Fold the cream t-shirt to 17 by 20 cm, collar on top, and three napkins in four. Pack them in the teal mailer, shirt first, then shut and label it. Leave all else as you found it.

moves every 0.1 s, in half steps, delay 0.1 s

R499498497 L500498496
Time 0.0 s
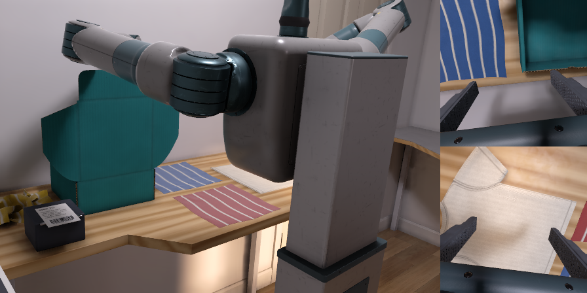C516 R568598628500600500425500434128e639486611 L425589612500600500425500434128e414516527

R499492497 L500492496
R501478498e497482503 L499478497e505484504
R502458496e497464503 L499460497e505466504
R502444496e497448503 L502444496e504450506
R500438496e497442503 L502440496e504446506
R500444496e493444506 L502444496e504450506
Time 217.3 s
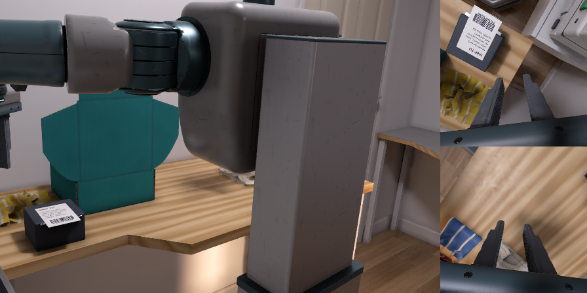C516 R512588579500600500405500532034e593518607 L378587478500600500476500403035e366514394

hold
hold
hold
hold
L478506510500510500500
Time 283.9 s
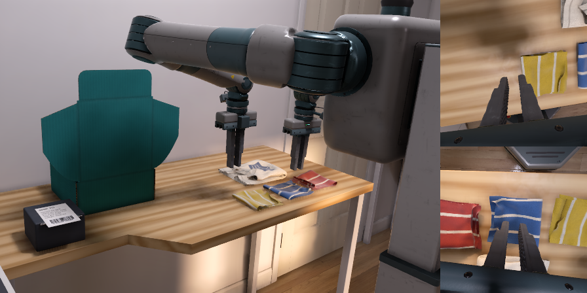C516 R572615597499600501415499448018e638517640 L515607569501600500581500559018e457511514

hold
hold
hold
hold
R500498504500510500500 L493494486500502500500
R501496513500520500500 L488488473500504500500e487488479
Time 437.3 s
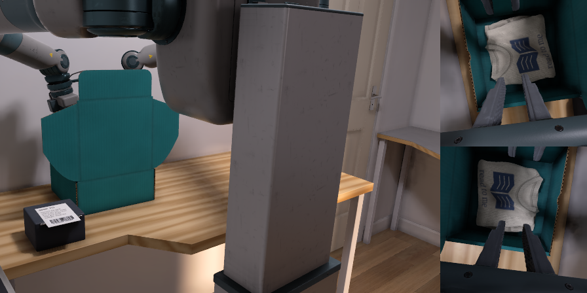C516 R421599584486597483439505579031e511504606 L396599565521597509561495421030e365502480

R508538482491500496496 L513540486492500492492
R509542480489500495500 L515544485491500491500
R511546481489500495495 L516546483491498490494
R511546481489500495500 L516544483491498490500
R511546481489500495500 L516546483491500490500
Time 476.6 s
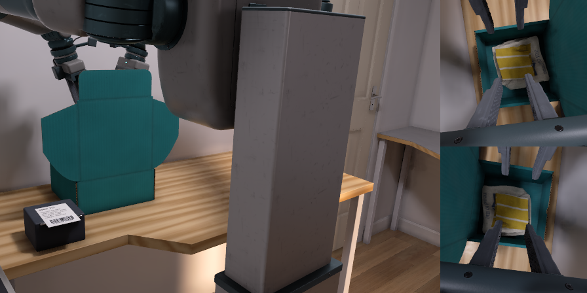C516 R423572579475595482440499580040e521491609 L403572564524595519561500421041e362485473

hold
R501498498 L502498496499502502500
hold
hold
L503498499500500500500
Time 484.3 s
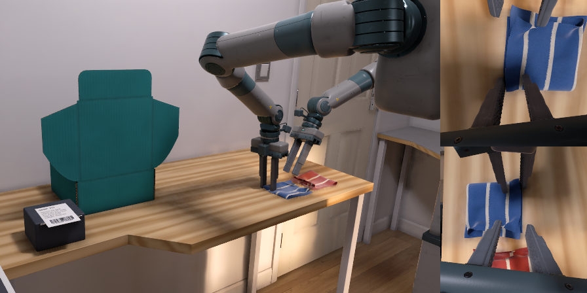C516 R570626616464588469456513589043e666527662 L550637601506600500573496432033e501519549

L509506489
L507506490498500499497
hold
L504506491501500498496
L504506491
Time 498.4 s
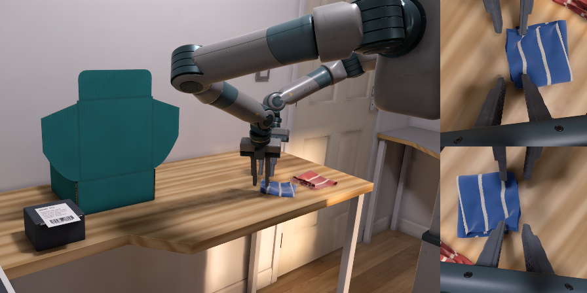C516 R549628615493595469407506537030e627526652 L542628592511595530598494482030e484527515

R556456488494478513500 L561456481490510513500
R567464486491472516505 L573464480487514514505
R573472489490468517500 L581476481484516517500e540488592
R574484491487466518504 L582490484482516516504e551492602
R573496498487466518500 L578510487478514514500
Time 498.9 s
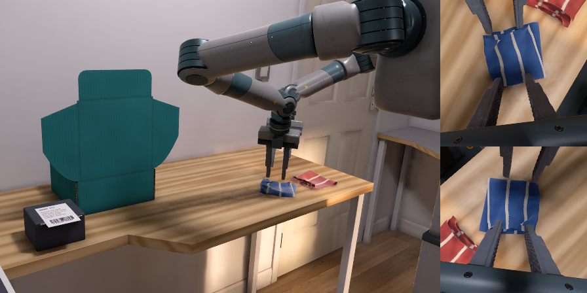C516 R560621613490593464402497520044e640522658 L555621589504597522597502474044e487524526

R569508502486468516500 L575526490478512514500
R557514506489472515500 L562534493480510511500
R544514504491478511500 L548530495485508509500
R525510502 L527520499491506505500
hold
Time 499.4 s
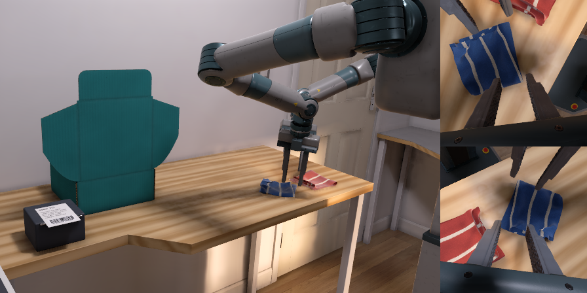C516 R572622614488588454401487501044e654525661 L568626588497600509594506466044e500526544

R503502497
hold
hold
hold
hold
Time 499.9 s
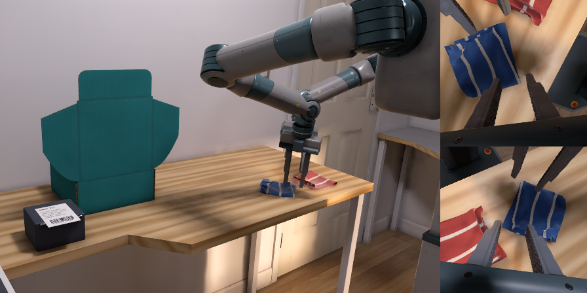C516 R573623614488588453401487500044e656526661 L569627588497600508593506465044e502527546

hold
R500496496 L500498496
hold
hold
hold
hold
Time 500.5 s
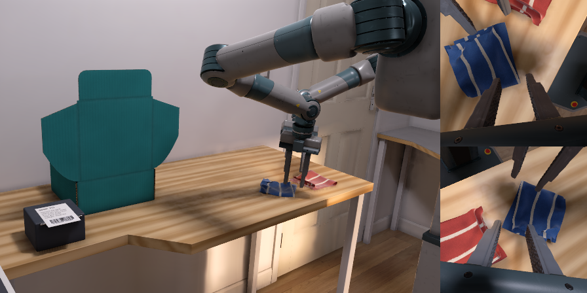C516 R573623614488588453401487500044e656526661 L569627588497600508593506465044e502527546

L490516498497508501500
L482532496497516501500
L482544496497516501500
L488546497
L495540498
L498534499500502500500
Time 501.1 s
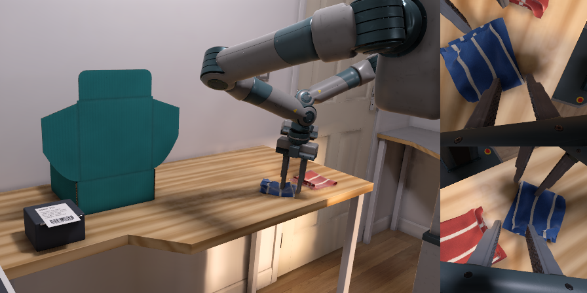C516 R573623614488588453401487500044e656526661 L566633587497600506591505458044e502529545

L501524498e507510503
L501516498
hold
hold
hold
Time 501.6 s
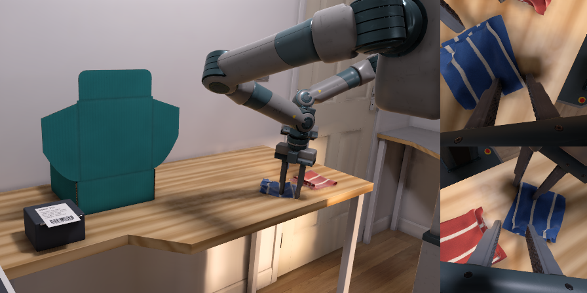C516 R573623614488588453401487500044e656526661 L566637588497600506590505457044e503531545

L499508497502500501495
L498508499502500501490
L493508501
L491508500502500501497
L490508502
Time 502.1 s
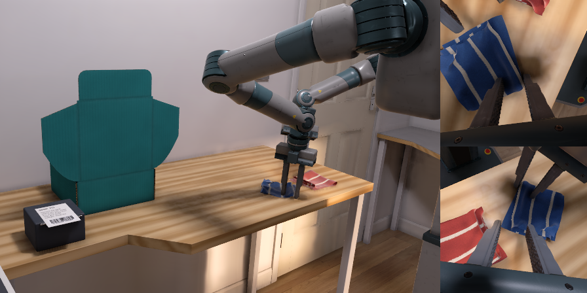C516 R573623614488588453401487500044e656526661 L567637587498600506590504457035e503531545

L490508502502500501494
L490508502
L493508501502500501497
L493508501
L494508499500500500496
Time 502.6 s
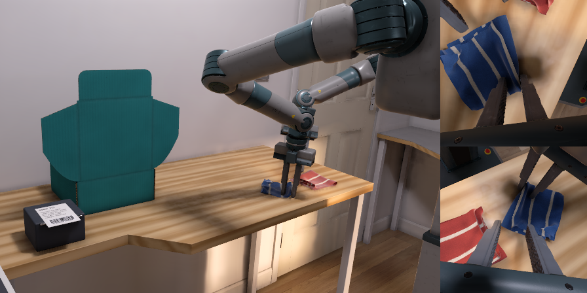C516 R573623614488588453401487500044e656526661 L565637588497600506590505457024e502531545

L493508501
L494508499500500500496
L494508499
L495508498500500500496
L494508499
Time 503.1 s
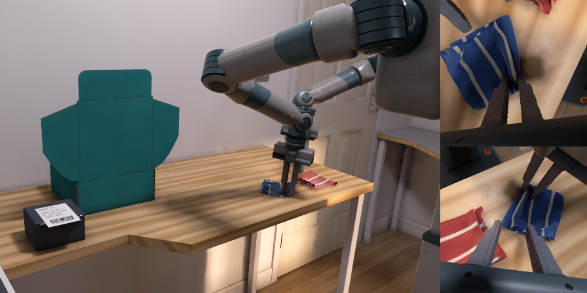C516 R573623614488588453401487500044e656526661 L564637589497600506590506457017e502531545

L494508499501500498496
L494508499
L494508499500500500494
L492508499500498500494
L492508499
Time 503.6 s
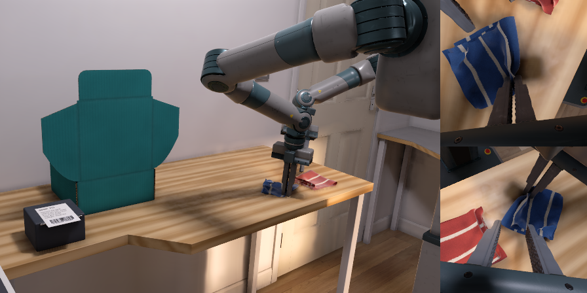C516 R573623614488588453401487500044e656526661 L564637589497600506590505457006e502530545

L492508499
L495508498500500500500
L495508498500500500490
hold
hold
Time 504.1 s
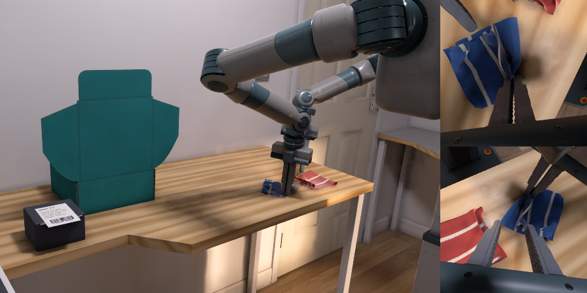C516 R573623614488588453401487500044e656526661 L563637589497600506590505457005e502530545

R496510494512504497506 L496504498514500498500
R495520491524510495500e463482499 L496498498527502494500
R492526488534514493500e452476499 L499494497539502491500
R490526487536514492500e445478495 L502490496544502489500
R490524487538512493500e432482490 L502490496545502487500
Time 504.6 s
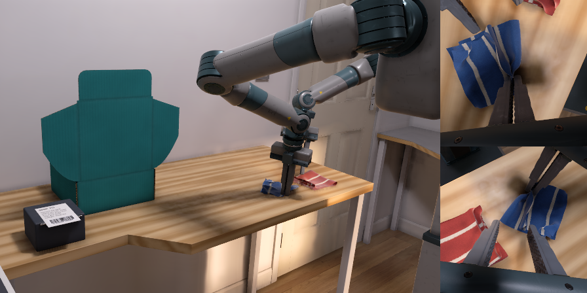C516 R573626613489592463401489503050e652524661 L563637590500599517590507457004e498532539

R493522486539508491500e426488484 L503492497545502487500
R497518488538504493500 L503494499542502488500
R499516488536502492500 L504494500541502487500e486580369
R499512493529502493500 L503496499532502492500e497584374
L499498497521500496500
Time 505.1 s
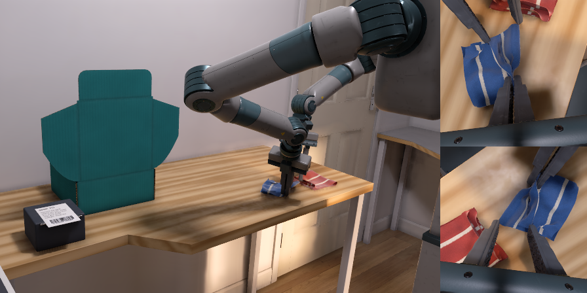C516 R571630611493599488400493506050e639522658 L563635590508589544590512459004e492542519

hold
hold
hold
hold
hold
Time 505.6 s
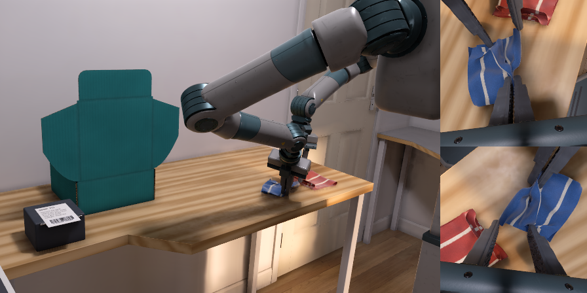C516 R571631610495600496400495506050e634522656 L563635589509585552590515460004e492550507

R502496496500500500504
R500486496496500500500
R498474495492500503521
R491472491485498504500
R486478487482498505504
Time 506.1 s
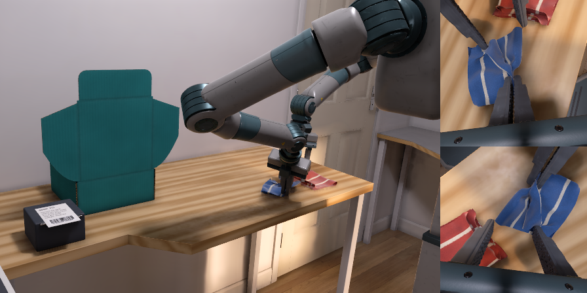C516 R571630610494600495400495506075e635521657 L563635589509585552590515460004e492550507

R485492485482500505500
R488506484485500504500
R492522488
R499532493495500502488
R506530496497500501500
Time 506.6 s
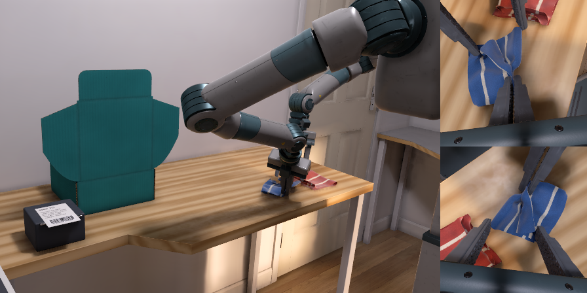C516 R568629608491598484400492506079e638522658 L563635589509585552591515460004e492550507

R514522498498500499490
R519512497500500500490
R519506497500500500490
R519502497500500500490
R516502498500500500497
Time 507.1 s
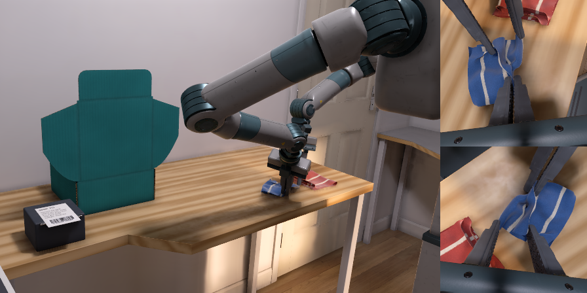C516 R570633607491598483400492506048e639525657 L563635589509585552590515460004e492550507

hold
hold
hold
hold
R503490497
R505482498
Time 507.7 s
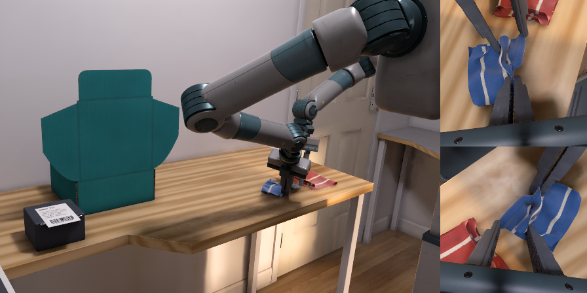C516 R572634607491598483400492506045e641526658 L563635589509585552590515460004e492550507

R510476498
R512474499
R516476498
R521478498500500500497
R527488499
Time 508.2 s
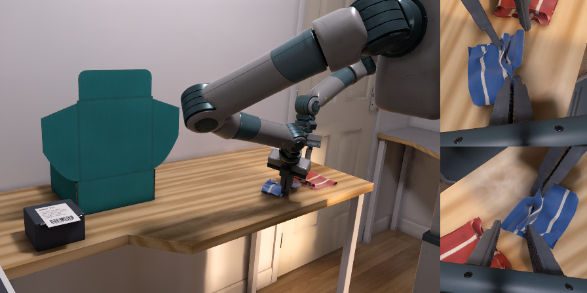C516 R574629607491598483400492506045e643523659 L563635589509585552590515460004e492550507

R529496498500500500496e516490507
R527504499503500499500e511496505
R522504501
R510490502505500498500
R496476505507500499512
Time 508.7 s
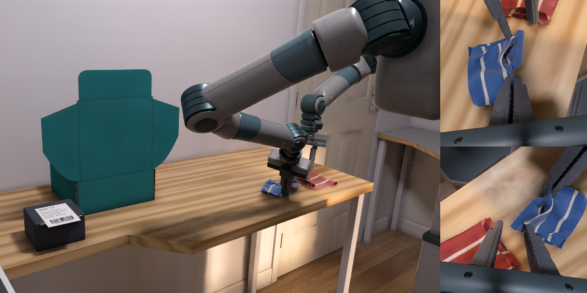C516 R579629607491598483400492506038e646522660 L563635589509585552590515460004e492550507

R473472506508500497500
R458478505510500498500
R463486503
R477492503
hold
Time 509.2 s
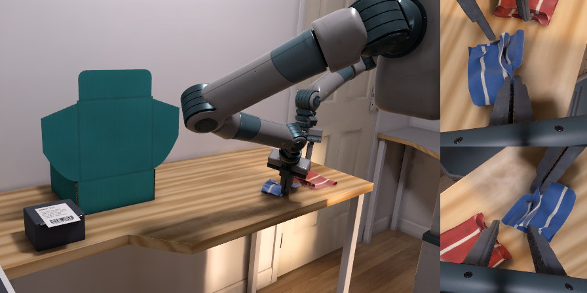C516 R573625608493599489400494506050e640519659 L563635589509585552590515460004e492550507

hold
R501498498
hold
hold
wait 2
R500498491499514497504
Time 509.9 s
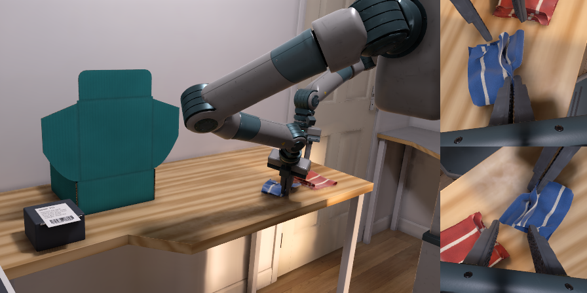C516 R573625608493599489400493506050e639519659 L563635589509585552590515460004e492550507

R498496486499526497509
R497504481500538496500
R500514480502538496500
R502530486502528496500
R500542491501516498500
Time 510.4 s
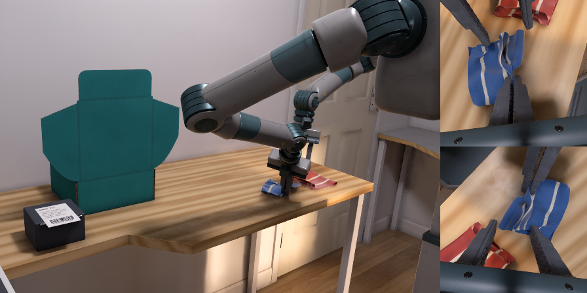C516 R572626606493599491403496525059e638522658 L563635589509585552590515460004e492550507

R502550496e490530487
R502550496500502500497
R503542497
R503534497
R503520499
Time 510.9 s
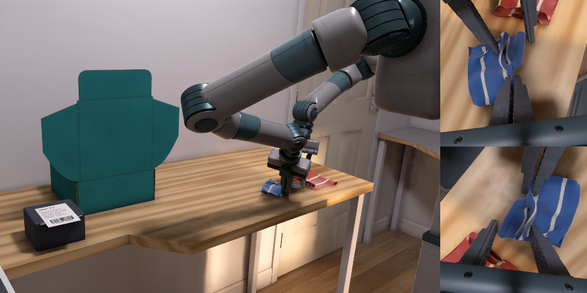C516 R572636605494599491404497529056e637528656 L563635589509585552591515460004e492550507

R503512499
hold
hold
hold
R500508500500500500497
R500508500500500500493
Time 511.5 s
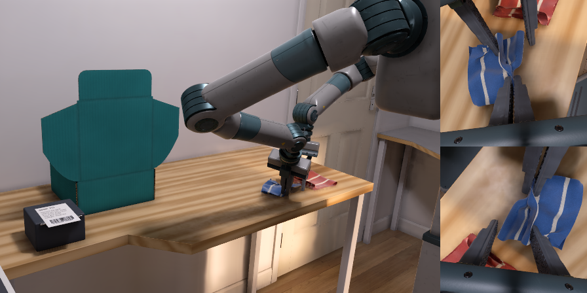C516 R572637605493599491404496529056e637529655 L563635589509585552590515460004e492550507

R497508501
R497506501500500500494
hold
R497506501500500500496
R497506501
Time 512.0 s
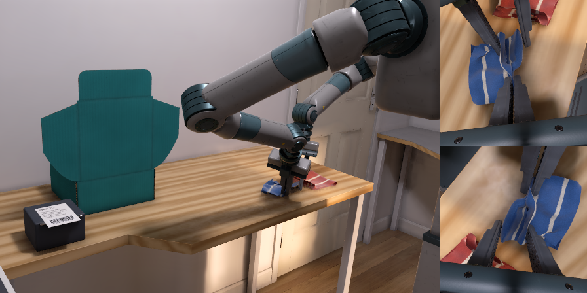C516 R572637605493599492404496529043e637529655 L563635589509585552590515460004e492550507

R498506499498500499496
R497506501
R498508499498500499496
R497508501
R500508500501500498496
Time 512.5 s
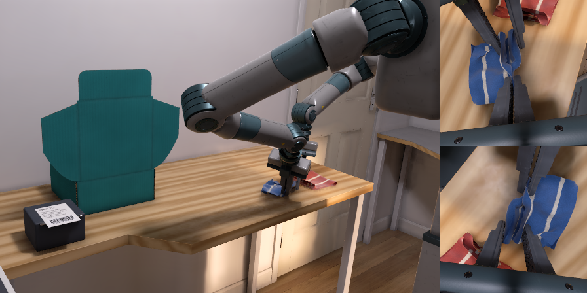C516 R570637606492599491404495529031e636529655 L563635589509585552590515460004e492550507

R498508499
R500508500499500497496
hold
R500508500499500497496
hold
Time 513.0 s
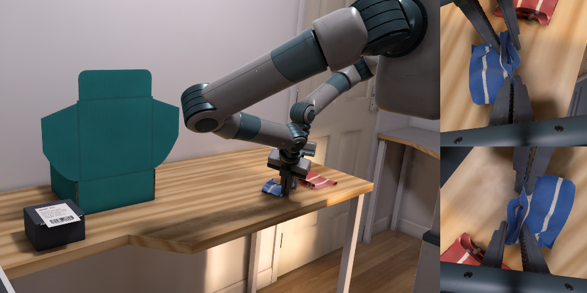C516 R570637606493599491404496529023e636529655 L563635589509585552590515460004e492550507

R500508500501500498495
R500508500
R500508500498500499495
R497508501
R497508501498500499494
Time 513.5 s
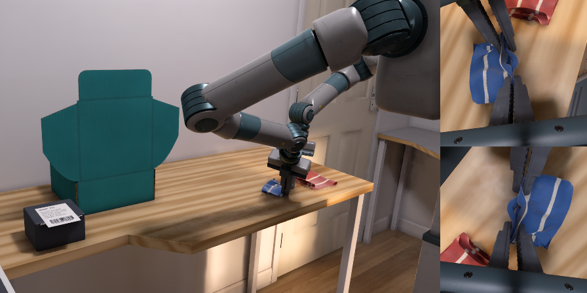C516 R569637606493599492404496529011e635529654 L563635589509585552590515460004e492550507

R497508501500500500495
R497508501
R497508501
hold
hold
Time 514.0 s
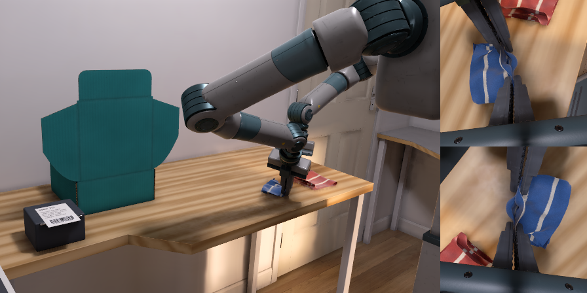C516 R568637606493599491404496529004e634529654 L563635589509585552590515460004e492550507

hold
R499494502493494501500 L498494499495496496500
R498478504486490502500 L496484498488492492500
R495454506478488505500 L490466498481488489500
R488428508473490506500 L486444498476488489500
R483408510473498506500 L476422500475492493500e471410546
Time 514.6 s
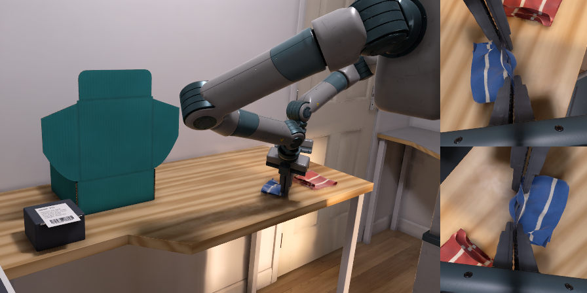C516 R567634607493599485403497526004e637527656 L562633589510587548592510463004e491547509

R475400513476508505500 L466406502475498498500
R472396518481520503500e522452519 L460398511478508501500
R472398523487528501500e519450517 L457398518482516501500
R474400528492534499500e517446516 L453398527488524501500
R476402529496538498500e513444515 L450400533493530501500
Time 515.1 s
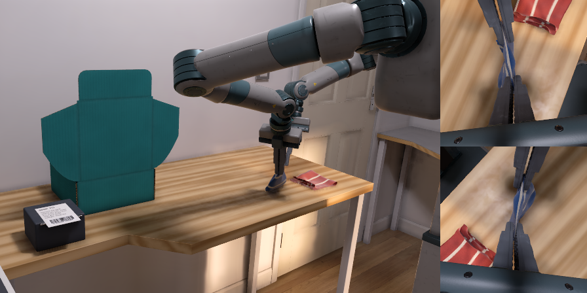C516 R562615610488595471405498532004e643518660 L555615591512593534592502462004e485527516

R475402531498538499500 L447400540496532500500
R474402534498540499500 L447402544496532498500
R470404537498540499500 L448404549496530498500
R469406539498538499500 L448406553498530499500
R466408542500536500500 L446410557498530499500
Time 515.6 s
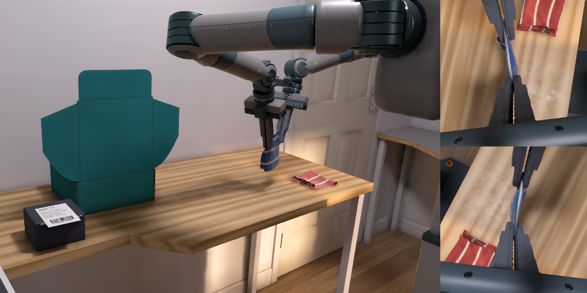C516 R557596617481594473418500557004e646507663 L545596599519594527582500443004e481505519

R465412544501536498500 L445412559500530500500
R462414546501536498500 L444412561500528500500
R462418546501534498500e487452499 L444416561500526500500
R467430540500528500500 L453430551500522500500
R473446532500522500500 L464446541500518500500
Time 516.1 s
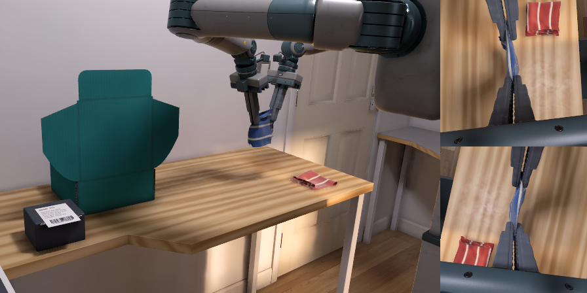C516 R549578626476594478434501576004e646497664 L533578612525594522569499428004e481495522

R485468519 L479468523
hold
hold
hold
hold
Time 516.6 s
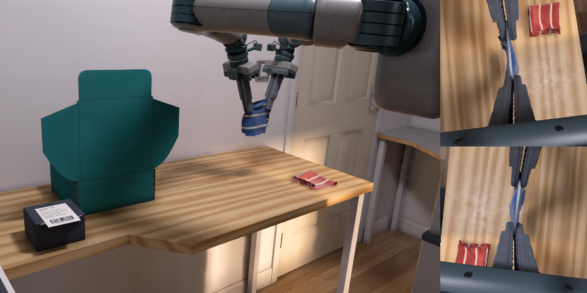C516 R545571630474594480442501581004e645492663 L528571617527594520563499423004e483492524

hold
hold
hold
B502503500
B507510500
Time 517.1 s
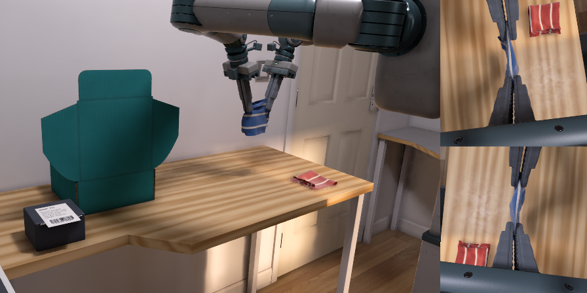C516 R545571630474594480442501582004e645492663 L528571617527594520563499423004e483492524

B514520500
B521530500
B527539500
B531545500
B535550500
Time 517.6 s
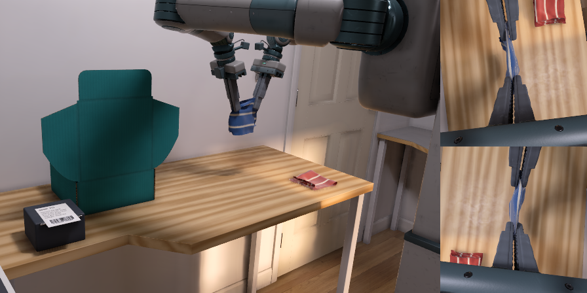C516 R531571629473594480442501581004e629493662 L514571616526594520563499423004e468492523

B537553500
B537553500
B535551501
B533548501
B530544500
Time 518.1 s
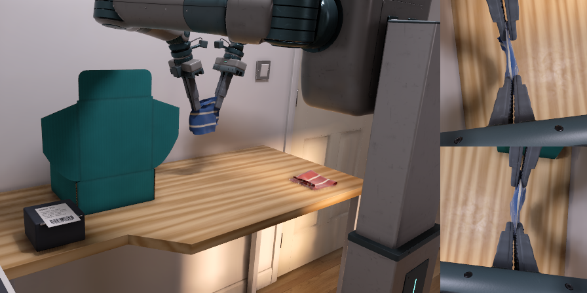C516 R496571625474594480442501581004e596493658 L479572612527594520564499423004e434492519

B525537500
B519528500
B513517500
B506508500
B501507500
